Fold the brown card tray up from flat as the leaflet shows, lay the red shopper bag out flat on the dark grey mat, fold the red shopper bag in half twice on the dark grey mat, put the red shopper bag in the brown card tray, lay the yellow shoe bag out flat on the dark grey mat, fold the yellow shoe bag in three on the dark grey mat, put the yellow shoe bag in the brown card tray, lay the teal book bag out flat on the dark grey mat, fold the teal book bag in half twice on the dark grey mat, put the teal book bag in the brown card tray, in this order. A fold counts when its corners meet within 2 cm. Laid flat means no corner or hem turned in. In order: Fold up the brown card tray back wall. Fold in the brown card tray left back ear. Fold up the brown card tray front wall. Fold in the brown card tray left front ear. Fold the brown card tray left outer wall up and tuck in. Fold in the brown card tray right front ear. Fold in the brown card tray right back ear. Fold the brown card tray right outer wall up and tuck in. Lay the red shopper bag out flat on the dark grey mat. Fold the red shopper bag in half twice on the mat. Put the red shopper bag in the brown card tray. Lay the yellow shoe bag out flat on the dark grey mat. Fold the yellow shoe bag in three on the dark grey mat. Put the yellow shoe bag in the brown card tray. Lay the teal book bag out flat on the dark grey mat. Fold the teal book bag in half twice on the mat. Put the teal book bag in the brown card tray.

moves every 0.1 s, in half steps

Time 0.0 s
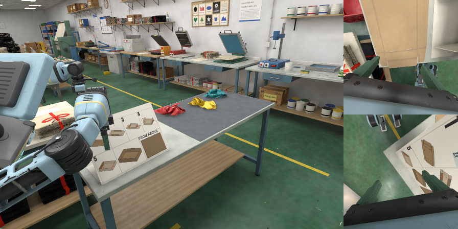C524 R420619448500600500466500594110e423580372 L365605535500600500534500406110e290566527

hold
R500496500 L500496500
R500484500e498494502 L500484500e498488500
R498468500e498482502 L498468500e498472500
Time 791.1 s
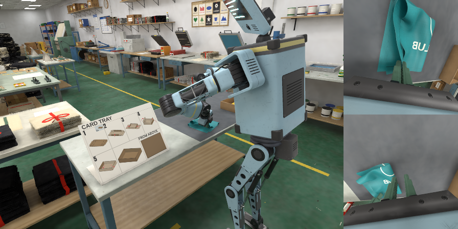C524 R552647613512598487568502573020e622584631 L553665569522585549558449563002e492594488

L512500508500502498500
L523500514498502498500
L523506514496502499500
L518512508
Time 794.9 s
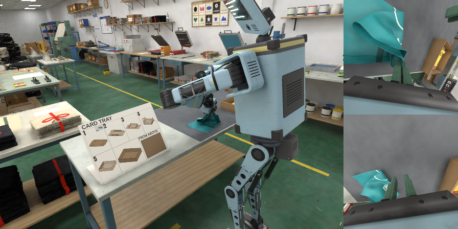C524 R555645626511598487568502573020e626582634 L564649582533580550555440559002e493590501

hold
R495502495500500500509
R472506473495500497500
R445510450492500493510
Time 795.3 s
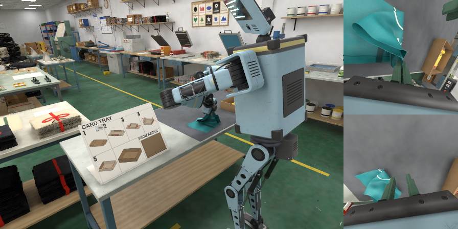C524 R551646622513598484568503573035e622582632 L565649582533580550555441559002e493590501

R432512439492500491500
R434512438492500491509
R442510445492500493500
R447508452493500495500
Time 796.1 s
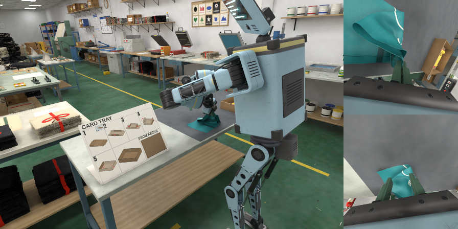C524 R533649605521595476568504573046e596582606 L564649582533580550555440559002e492590501

hold
hold
L479508480
L462516463500498502500
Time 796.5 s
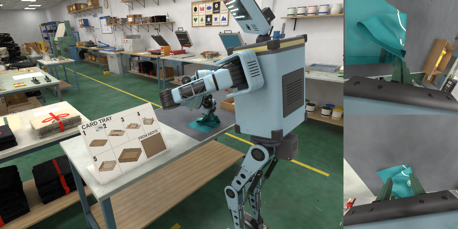C524 R533649606520595476568504573046e596582606 L561651579532580550555441559002e492590499

L458522458501496506500
L462526463500494512500
L467532468501492516500
L472536473502490518500
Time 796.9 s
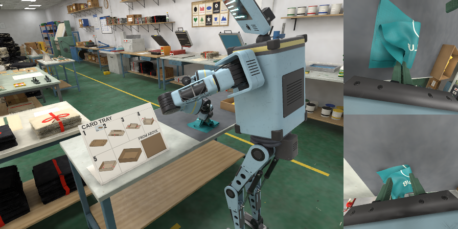C524 R533649605520595476568504573046e596582606 L553657571522582553557445561002e491591488

L479538478501492514500
L487536484
L492524491
hold
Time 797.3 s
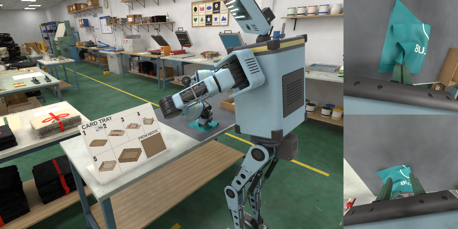C524 R533649605520595476568504573046e596582606 L550663569517583554558448562002e492594484

hold
hold
R499504484502516500500 L502500500500500502500
R497510468502532500500 L502498500501498504500
R499512465502536498500 L502498502501498506500
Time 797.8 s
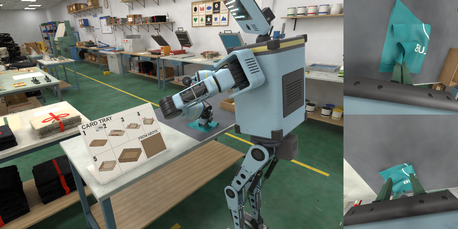C524 R532650602518595475576503565046e598584609 L551663568516583554558448563002e493595484

R499512465502538498500 L502498502501498506500
R499510464502538500500 L502500500499498506500
R499512464502538500500 L502500500499498506500
R497512466502536498500 L502500500501498506500
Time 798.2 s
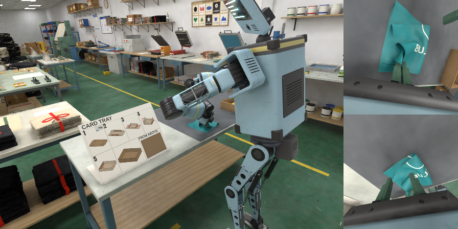C524 R532652594511595472592501540046e602587612 L551663569511583554560451564002e493596486

R497510466502536498500 L502498500501498504500
R499510465502536500500 L502498498499498504500
R499512465502536500500 L502500500499498506500
R499512465502536498500 L502500500501498506500
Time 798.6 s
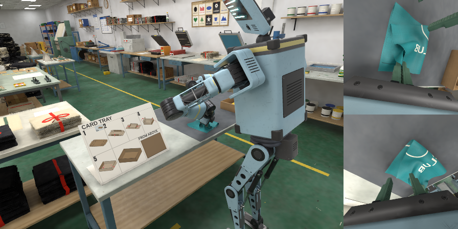C524 R531655587504596472599500514046e605591613 L552663568507584554561453564002e494598487

R497512466502538498500 L502500500501498506500
R497512466500538498500 L500498500499498506500e502500510
R498510470502534500500e509520496 L502500498499498504500e500500510
R500506480502520500500 L502500500500498502500
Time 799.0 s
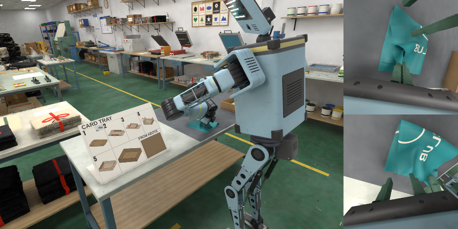C524 R531657579498596472599498486046e607594613 L552662568503584555561456565002e495598488

hold
hold
hold
R495524507500520500500 L500500500
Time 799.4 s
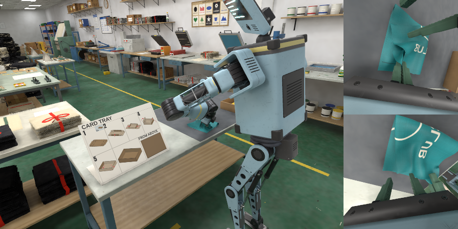C524 R531657578497596473599498483046e607595613 L552663568502584555561456565002e495599488

R492544510500536500500
R493548508500528500500
R495540505500514502500
R498532502
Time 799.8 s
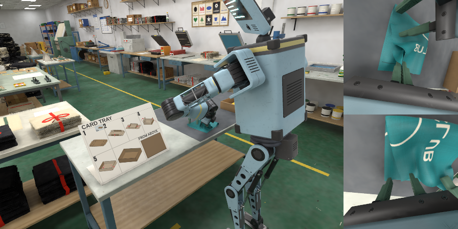C524 R530667580492596474593498464046e608600611 L552663568502584555561456565002e495599488

R500522502500502500500
hold
hold
hold
hold
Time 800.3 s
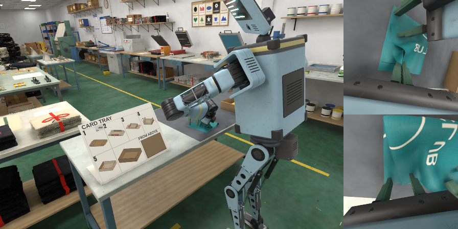C524 R530669580492596474593498463046e608601610 L552663568502584555561456565002e495599488

R504504497500500500494
R507504496500500500490
R509504496500500500491
R509504496500500500490
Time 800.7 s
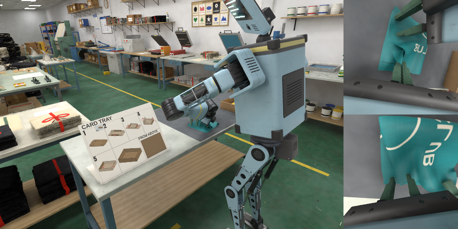C524 R531669579492596474593498463026e609601611 L552663568502584555561456565002e495599488

R509504496
R509504496500500498490
R511504496
R510504498497500496492
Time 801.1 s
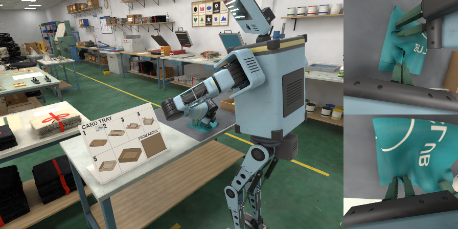C524 R533669578493596473593497463011e610601612 L552663568502584555561456565002e495599488

R512504498497500495492
R512504498499500494495
R510504498499500494495
R508504498499500494500
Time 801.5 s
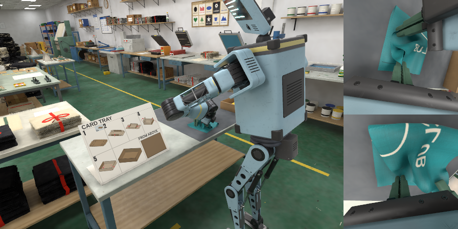C524 R534669578496596472593493463002e611601612 L552663568502584555561456565002e495599488

R506504499499500494500
R504498499500500498500
R504476499501500504500
R502452500504500509500
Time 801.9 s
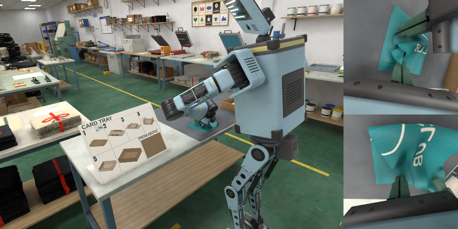C524 R535666578495596472593494463002e611601613 L552663568502584555561456565002e495599488

R500462502
R500488500
hold
hold
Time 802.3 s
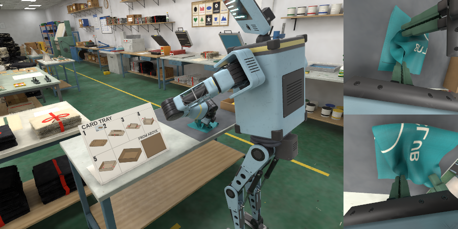C524 R535663578493596473593496463002e612599615 L552663568502584555561456565002e495599488

hold
R502474520489514504500 L513478516
R504448540477530507500 L527456531498502498500
R511442551473534510500 L534450538
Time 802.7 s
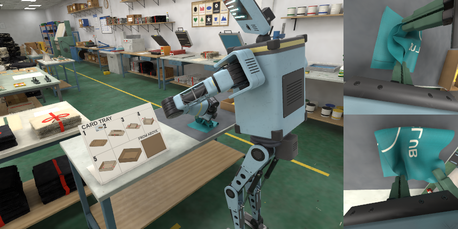C524 R535655583485592465587495451002e617599620 L556656573503584554562456565002e495598493

R516448550473530510500 L537456539496502501500
R525456550476526511500 L537460541494500501500
R535462550478520513500 L540466543492500502500
R542468553479516515500 L542472546491502504500
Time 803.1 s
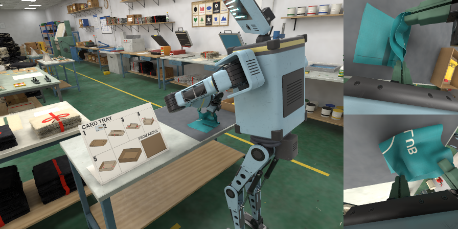C524 R541647593472584454578492438002e633601629 L563649580503586551562459567002e498598509

R542472553479516515500 L542478546491502504500
R538486547480512514500 L540490545491502504500
R533498542482506514500 L537504541489502506500
R533506540484502513500 L535512540489500506500
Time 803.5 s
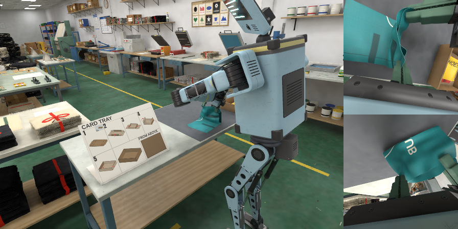C524 R549643604458573446573491432002e650604633 L572647590500590544565466569002e507597526

R532512538486502513500 L535518540489500506500
R534514538486502511500 L537520541489502506500
R532514538486502511500 L536520537489502506500
R519508523491500508500 L521512522
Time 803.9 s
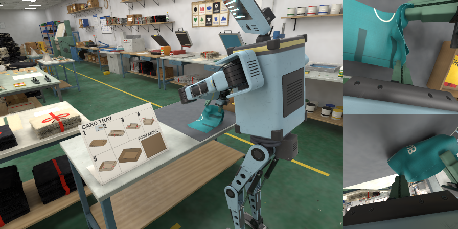C524 R557646613451562439573491432002e660607633 L581651600496593535566476571002e517598538

hold
L500500498500500500500
L500500498
hold
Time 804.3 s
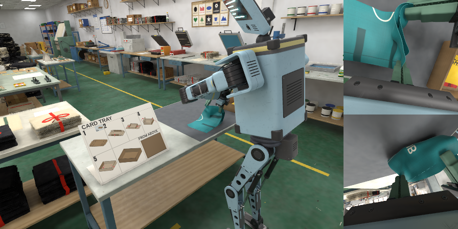C524 R557646613451561438573491433002e660608632 L581651600496593535566476571002e519598539

R502500502
R500500500
R485492485505500497500 L485494487508500490500
R466484462511500492500 L469484468522500477500
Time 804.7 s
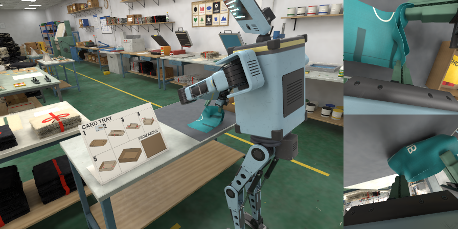C524 R555645611452564440573492432002e659607633 L579650598500592540565470570002e516598536

R453484449514500487500 L458482456527500472500
R455492450515498485500 L460488455523502473500
R460502455515498485500 L463496459518502478500
R463510461516500487500 L468504462514502481500
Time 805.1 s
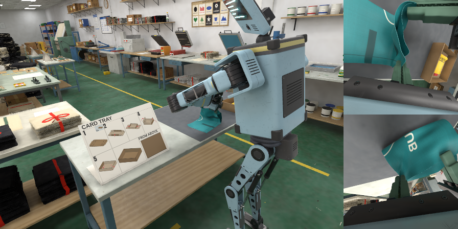C524 R545644600460575447573491432002e647604633 L570648588517583554558447562002e502600514

R461514459516498487500 L468508462512502481500
R461514461516498487500 L466508462513504483500
R474510473510500490500 L474506475510502488500
R492504489 L492504489
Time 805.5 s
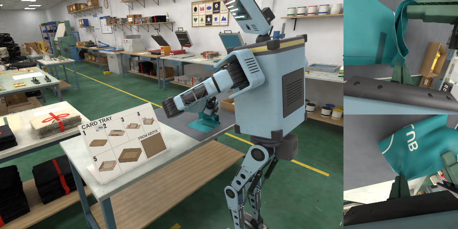C524 R539646593467583454573491432002e634601629 L564649582527576560553437557002e496599495

R500500500
hold
hold
hold
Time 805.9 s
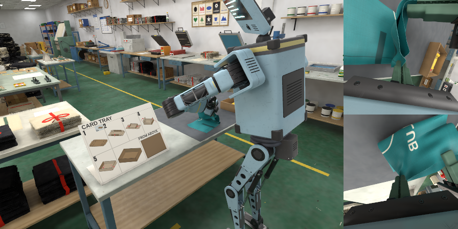C524 R539646593467582454573491432002e634601629 L565649582527576560553437557002e496599495

L498500500
hold
hold
hold
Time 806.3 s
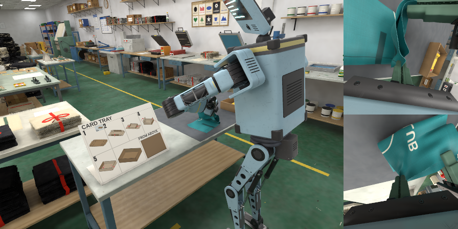C524 R539646593467582454573491432002e634601629 L564649582527576559553437557002e496599495

R489520488507498496500 L494512491498500500500
R476538474512498491500 L486526482
R471544467512498489500 L481532479496500503500
R473542471512500491500 L483532479496502503500
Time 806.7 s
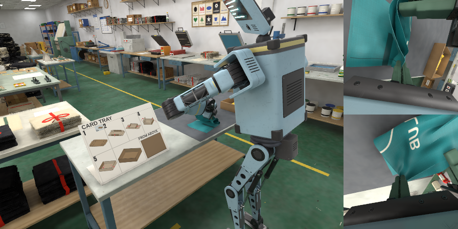C524 R534654588473588460573492433002e626602625 L561655578526577558554439558002e495599492

R479540476513500493500 L486530482496502503500
R484536483509500494500 L489528486495500503500e497496496
R489532486507500494500 L491528488493500504500
R491532488507500494500 L492526491492502502500
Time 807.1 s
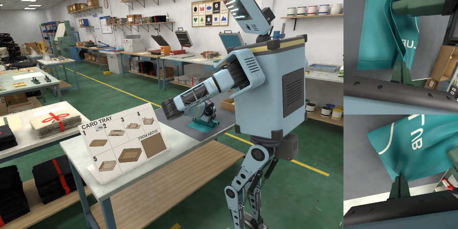C524 R531662584477591466573493432002e619603619 L559661575524580554556443560002e495599490

R491532488507500494500 L492526489494502501500
R492528489505500495500 L494524489495502503500
R494518493 L496516493
R500506498502500500500
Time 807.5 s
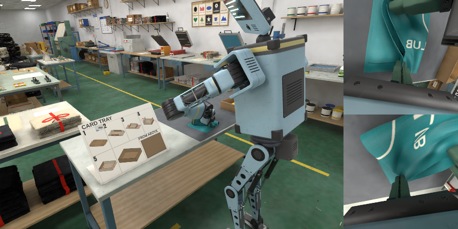C524 R529666582480593469573493432002e615603615 L558665574524582551557445561002e495599490

hold
R501504504
hold
hold
R499502504 L500506502
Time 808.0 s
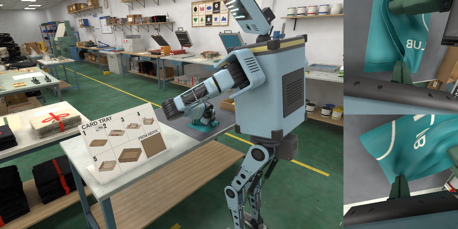C524 R529666582480593469573493432002e615603615 L558665574524583551557445561002e495599490

R498498502 L501510504
R498498502 L500514502
R498498502 L500514502
L502512500
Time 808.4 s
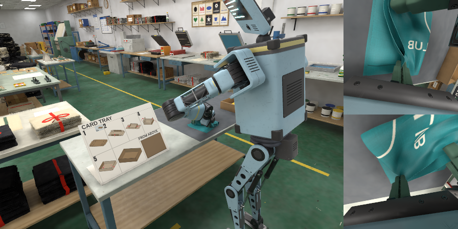C524 R529666582480593469573493432002e615603615 L558667574523582552557445561002e496600490

hold
R500500500500500500500
hold
R498500500 L502506498
R493500497498500502500 L497504495
R491502494496500503500 L494504489
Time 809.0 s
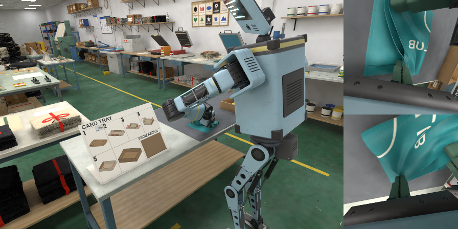C524 R528666582480593468573493432002e615603615 L557667574524582552557445561002e496600490

R490502490495500505500 L489504488
R490500490495502505500 L487504488
R493500495 L492504491
R496500499498500502500 L497504495498500500500
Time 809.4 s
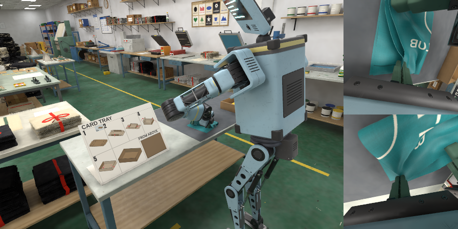C524 R527666580477591466573493432002e614604614 L556667572524582552557445561002e495599488

hold
L498504498
R500502502
R508502509504500497500
R513502516507500492506
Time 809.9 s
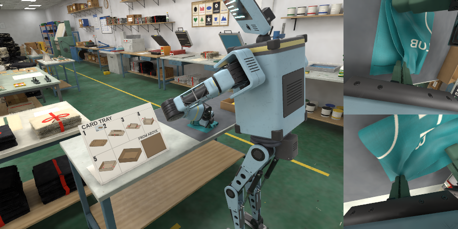C524 R527666581478591466573493432002e615604614 L556667572524582552557445561002e495599487

R511502516
R504504511504500497511
R500502508
R497500507502500498514
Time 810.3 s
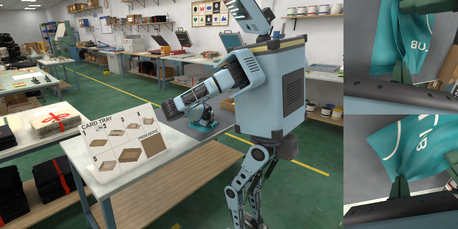C524 R529666584480593469573493432002e615603615 L556667572524582552557445561002e495599488

R488498513
R482490520500500500511
R490470522
R504450522502500500507
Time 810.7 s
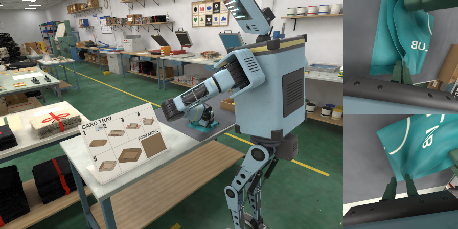C524 R526663587481593469573493432025e613601615 L556667572524582552557445561002e495599488

R526448519504500497500
R548460515505500497503
R572478512509500496500
R588492508509498496503
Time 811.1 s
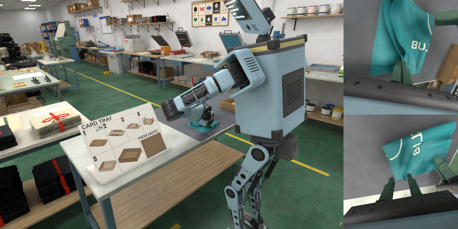C524 R536655591483595474573495432035e621598624 L556667572524582552557445561002e495599487

R595498507509498496500
R597500506511500496500
R595500507511500496500
R589500506509500496500
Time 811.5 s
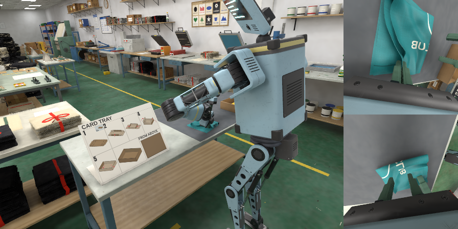C524 R557654593485597482573499432038e637598633 L556667572524582552557445561002e495599487

R556500503
R518500500502498498503
hold
hold
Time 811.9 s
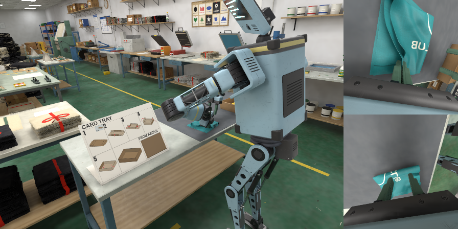C524 R564654593486598484574500432041e642598635 L556667572524582552557445561002e495599487

hold
hold
R496520480502492500500
R494538462504486497500
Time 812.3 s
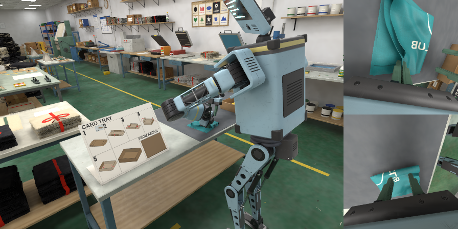C524 R564657590487598485576500435041e641598634 L556667572524582552557445561002e495599488

R499544464505486495500
R501542477507490494500e476510484
R504536491507494496500
R505528503505498497500
